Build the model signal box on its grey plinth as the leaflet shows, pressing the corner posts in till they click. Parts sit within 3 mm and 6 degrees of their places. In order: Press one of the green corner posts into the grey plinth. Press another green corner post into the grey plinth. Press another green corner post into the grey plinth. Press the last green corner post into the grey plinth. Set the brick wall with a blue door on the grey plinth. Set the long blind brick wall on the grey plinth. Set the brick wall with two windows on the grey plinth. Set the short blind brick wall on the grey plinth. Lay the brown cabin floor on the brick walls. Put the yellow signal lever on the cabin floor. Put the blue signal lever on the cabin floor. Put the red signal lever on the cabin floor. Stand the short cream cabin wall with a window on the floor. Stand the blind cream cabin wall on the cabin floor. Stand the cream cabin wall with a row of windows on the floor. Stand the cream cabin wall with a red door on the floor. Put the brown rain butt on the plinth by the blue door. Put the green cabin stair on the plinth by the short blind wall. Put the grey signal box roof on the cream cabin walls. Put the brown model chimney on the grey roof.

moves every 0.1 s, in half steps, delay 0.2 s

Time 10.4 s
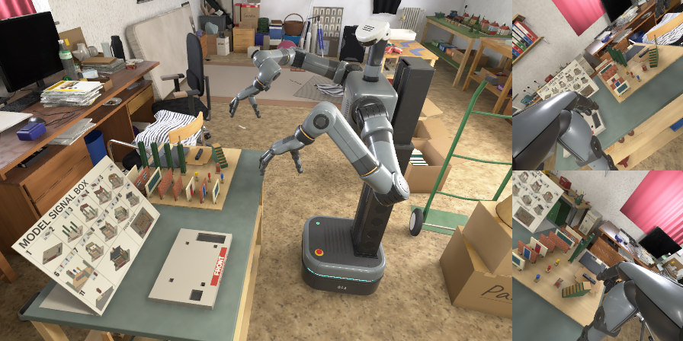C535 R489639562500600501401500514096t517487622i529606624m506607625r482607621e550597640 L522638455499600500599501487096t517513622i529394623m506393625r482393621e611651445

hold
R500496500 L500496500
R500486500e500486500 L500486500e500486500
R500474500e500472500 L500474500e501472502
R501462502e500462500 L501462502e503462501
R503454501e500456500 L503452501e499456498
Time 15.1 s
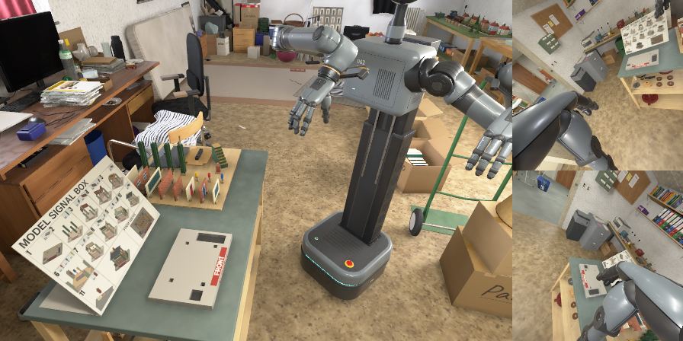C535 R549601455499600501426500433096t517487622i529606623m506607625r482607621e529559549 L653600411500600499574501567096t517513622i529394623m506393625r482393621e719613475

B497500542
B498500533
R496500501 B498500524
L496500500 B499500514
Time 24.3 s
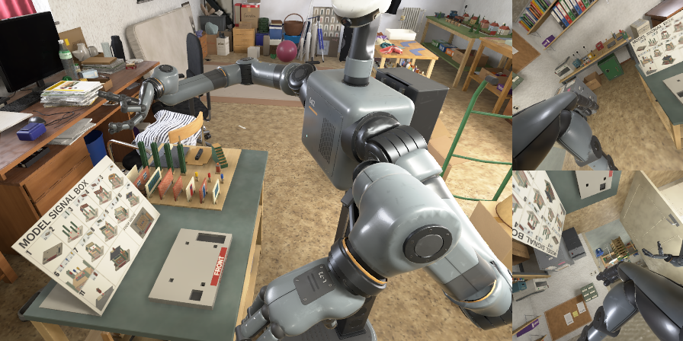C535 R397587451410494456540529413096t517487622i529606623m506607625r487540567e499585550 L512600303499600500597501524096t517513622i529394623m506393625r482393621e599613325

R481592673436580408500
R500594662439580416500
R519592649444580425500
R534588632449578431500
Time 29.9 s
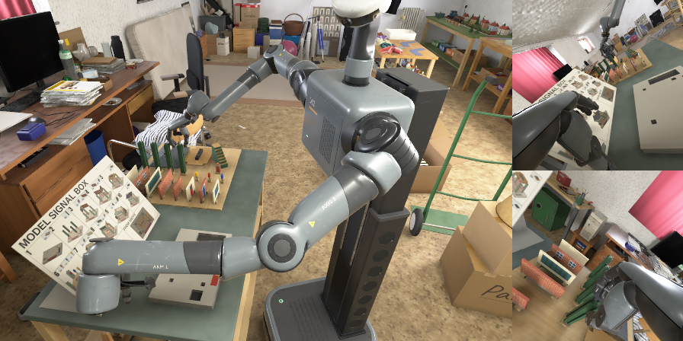C535 R419666538500600500401500513033t517522624i526571625m506571625r487540567e522582562 L417668372490596525535527410096t517513622i529394623m506393625r482393621e512614352

hold
Rt500504500i500497500m500497500
Rt500506500i500495500m500495500
Ri500495500m500495500
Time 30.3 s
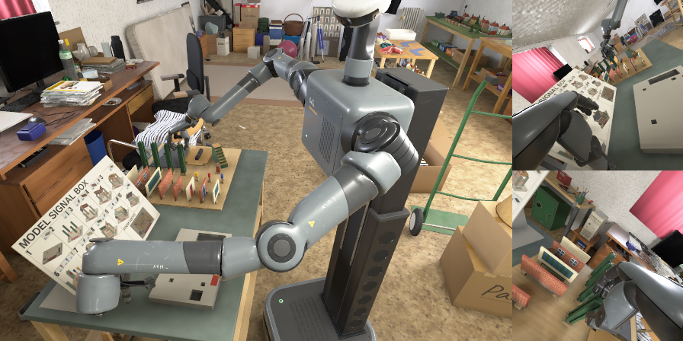C535 R419667539499600500401499513033t517522624i526571625m506571625r487540567e522583562 L417668372490596525535527410096t517513622i529394623m506393625r482393621e512614352

Rt500505500i500495500m500495500
Rt500504500i500495500m500495500
Rt500504500i499495500m500495500
Rt500500499i499494500m500495500
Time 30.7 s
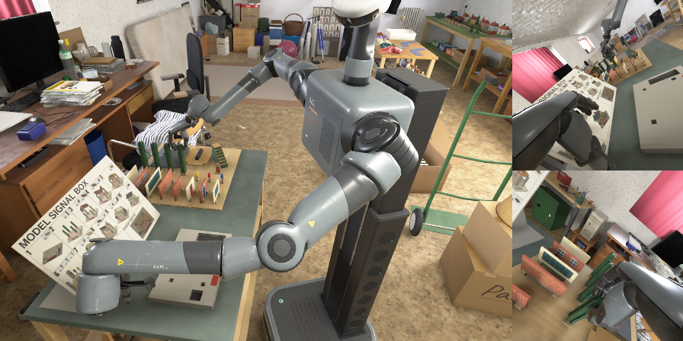C535 R419667539499600500401499513020t517529624i525565625m506565625r487540567e522583562 L417668372490596525535527410096t517513622i529394623m506393625r482393621e512614352

Rt501507498i500497499m500497499
Rt502520494i499492497m500493496r500500497
Rt504532488i499488495m500489494
R500498500t504532487i499485494m500487493r500500497
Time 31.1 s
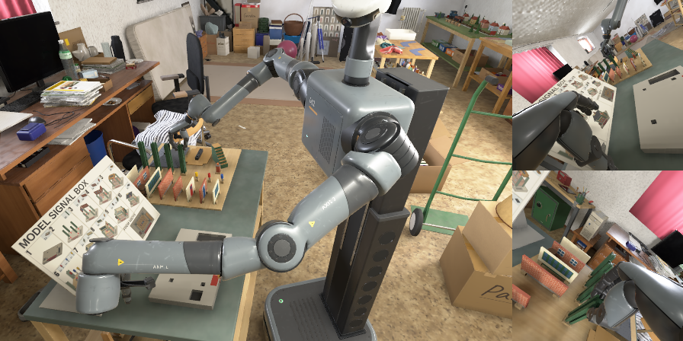C535 R419667539499600500401499513016t517529623i525561625m506561625r487540567e522583562 L417668372490596525535527410096t517513622i529394623m506393625r482393621e512614352

R500488500t504531487i499483494m500485493r500500497
R500478500r500500497
R502476499r500500497
R502478499r500500497
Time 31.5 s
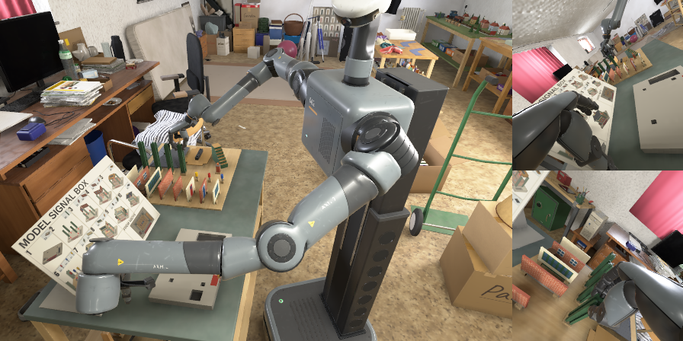C535 R419666539499600500401499513013t517532623i525562625m506561624r487540562e522581562 L417668372490596525535527410096t517513622i529394623m506393625r482393621e512614352

R500486500
Ri499483493r500501498
hold
hold
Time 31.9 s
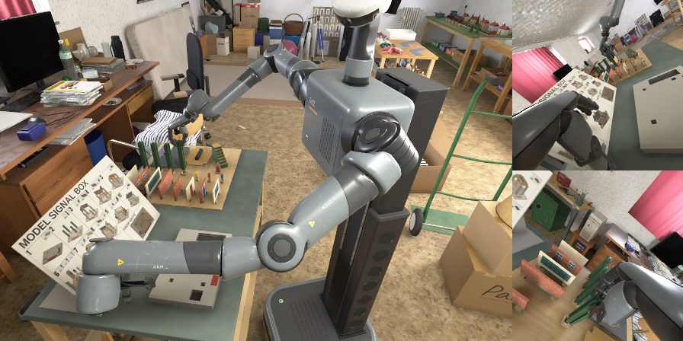C535 R419662539499600500401499513013t517532623i525562625m506561624r487540559e522578562 L417668372490596525535527410096t517513622i529394623m506393625r482393621e512614352

R500480489r500501498
R504460475
R507446450
R511444426499498498500
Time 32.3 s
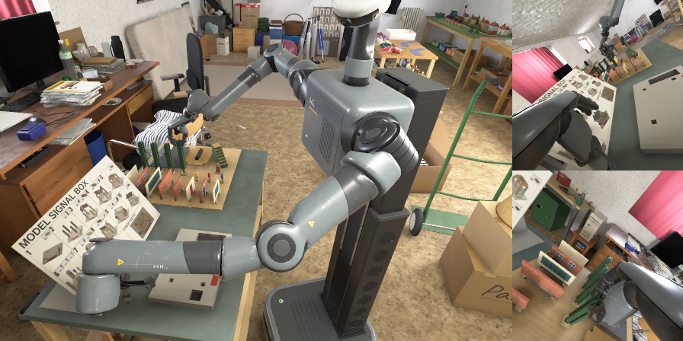C535 R419659537499600500401499513013t517532623i525562625m506561624r487542557e522575562 L417668372490596525535527410096t517513622i529394623m506393625r482393621e512614352

R511450409
R513462401
R513472397
R512480395500498500500
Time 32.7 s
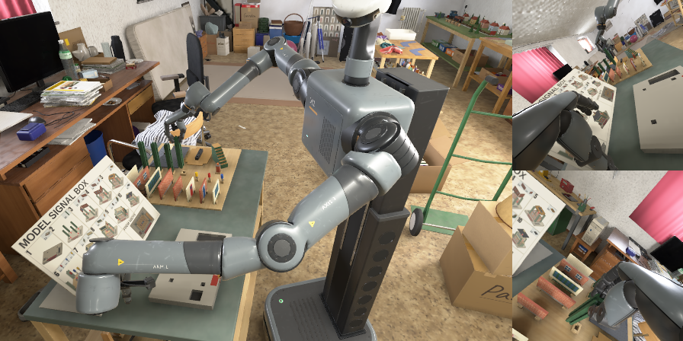C535 R421649520500600500401500512013t517532623i525561625m506561624r487542556e520574561 L417668372490596525535527410096t517513622i529394623m506393625r482393621e512614352

R513488393
R513492393
R513496393e447564466
R513500393500498500500
